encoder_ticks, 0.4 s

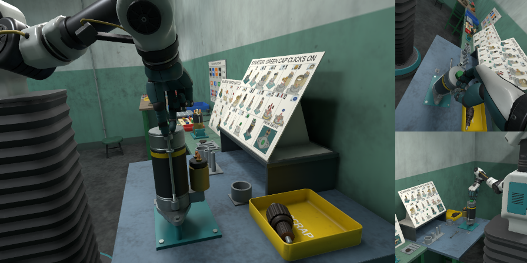R joints 55 42 47 62 -112 -89, 488 -502 252, 0 0 -100, 27 96 0, 16, tips 15 32 124, 24 63 125, 7 62 125, -10 40 66, -21 39 59. Torso joints 445. Base. Camera 461 -973 361, 18 95 -25, 98 -20 -7
2674,2522,2583,2759,779,1035,16,15,32,124,24,63,125,7,62,125,-10,40,66,-21,39,59,445,0,0,2048

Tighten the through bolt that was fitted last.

2675,2521,2583,2757,780,1036,3,15,38,125,24,55,126,7,55,125,-10,40,66,-21,39,59,445,0,0,2048
